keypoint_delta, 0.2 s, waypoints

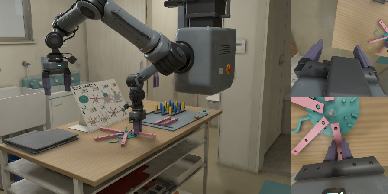R -49 507 1550, 0 100 0, 52 0 85, 17. L -376 210 1214, 0 100 0, 56 0 83, 94. Base. Camera 542, 0 20 98, 100 1 0

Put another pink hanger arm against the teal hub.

R500506499509499515491499486 L500500500 B500500501
